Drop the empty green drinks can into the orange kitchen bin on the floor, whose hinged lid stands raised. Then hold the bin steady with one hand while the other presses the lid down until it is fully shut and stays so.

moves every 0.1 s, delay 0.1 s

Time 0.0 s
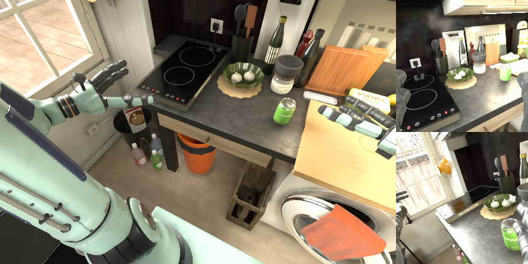C552 R592593347441507580576539552152t500408677i515590678m485590678e603526236 L450596378578507562562503422152t500592677i515409678m485409678e426521290

hold
R499502504498502497500t500504500i500497500m500497500 L500504503500499500500
R498505511496504494500t500507500i500493500m500493500 L501511507499498501500
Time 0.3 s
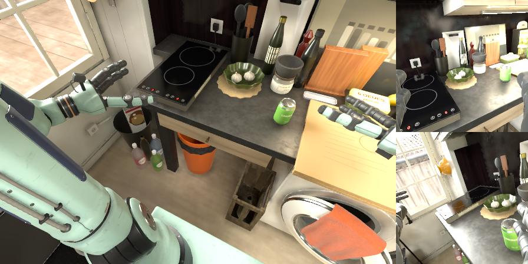C552 R592594347441507581576538552152t500408677i515590678m485590678e603526236 L450596378578507562562503422152t500592677i515409678m485409678e426521290

R497508518493506490500t500510500i500490500m500490500 L501518512498496502500
R497510522490507488500t500510500i500490500m500490500 L502523516497495502500
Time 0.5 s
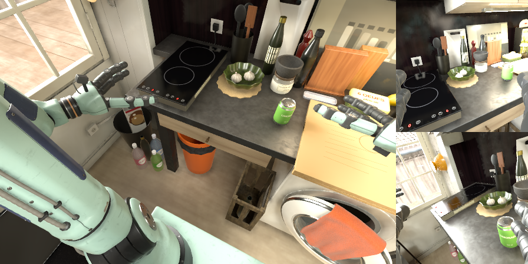C552 R592595350445513582580536548149t500414677i515585679m485585679e602525235 L450599380577508563563503423152t500592677i515409678m485409678e425522291

R497510524489508487500t500509500i500490500m500490500 L502526517497494502500
R497511525488509486500t500507500i500490500m500490500 L501527518497493503500
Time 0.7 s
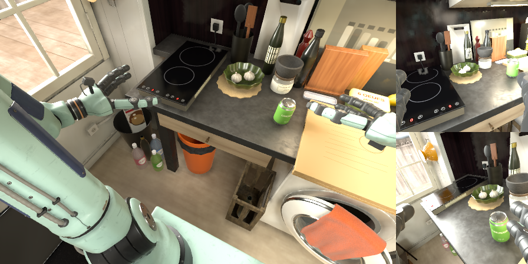C552 R591598355450524583585532542135t500420677i515578679m485578679e600524234 L450604384574510566566502425152t500592677i515409678m485409678e423523294

R496512525487509487500t500506499i500490499m500490499 L501527518497493503500
R496513526487509487500t500506499i500490499m500490499 L502526518497494502500
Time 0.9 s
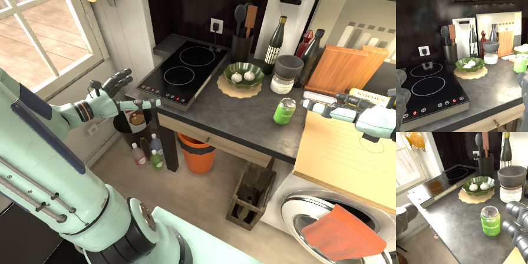C552 R591601360458536583590527534125t500425677i515572679m485572679e598523234 L450610388571513569570502428152t500592677i515409678m485409678e422524298

R496516528487509488500t500506500i500496500m500496500 L501526518497494502500
R496520529487510488500t500507500i500496500m500496500 L501527518497493502500
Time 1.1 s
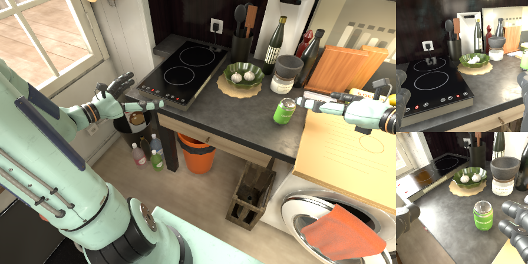C552 R590604366467547582594521526115t500429676i515566678m485566678e596523236 L451616392568515572572501431152t500592677i515409678m485409678e420526303

R496522528488511489500t500503500i500499500m500499500 L501525516497493502500
R496524526490511491500t500504501i500492500m500492500 L501522514498494502500
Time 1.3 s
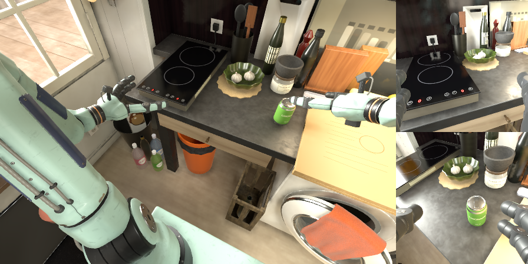C552 R589609372476557579597516518110t500433677i515565678m485565678e593523241 L451621396564517575576501435152t500592677i515409678m485409678e418528307

R496525525492511492500t500498500i500498500m500498500 L500520513498495502500
R496528525492511493500t500502500i500498500m500498500 L501519512498496501500
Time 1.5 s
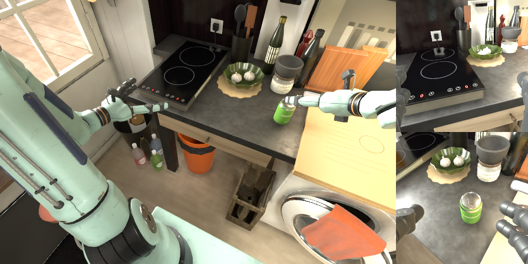C552 R589614377486563576599511509105t500434677i515561678m485561678e589523248 L451626399561519577578501438152t500592677i515409678m485409678e417530311

R495530525492512494500t500502500i500499500m500499500e459505544 L501518512498496501500
R495529525493512494500t500501500i500501500m500501500e452508544 L500517511498496501500
